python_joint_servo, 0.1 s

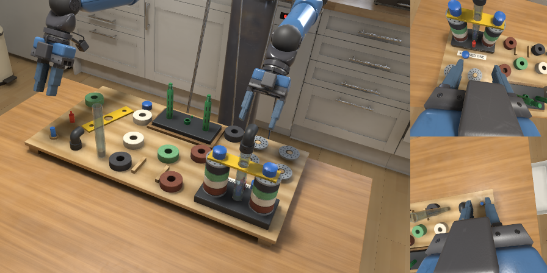R joints 11 17 77 6 -65 -12, 645 -306 191, 50 -1 -87, -1 -100 0, 30. L joints 1 -17 108 1 -47 -2, 482 216 183, 69 -1 -72, -1 -100 1, 68. Torso joints 820. Base. Camera 1306 383 741, -75 -27 -60, -40 91 8
right.servo_j([0.194, 0.299, 1.343, 0.100, -1.128, -0.208])
right.gripper.move(0.030)
left.servo_j([0.010, -0.298, 1.883, 0.023, -0.818, -0.027])
left.gripper.move(0.068)
torso.move(0.820)
base.move(0.000, 0.000, 0.000)

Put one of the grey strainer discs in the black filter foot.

right.servo_j([0.193, 0.300, 1.348, 0.099, -1.134, -0.206])
left.servo_j([0.011, -0.298, 1.888, 0.024, -0.824, -0.028])
torso.move(0.814)
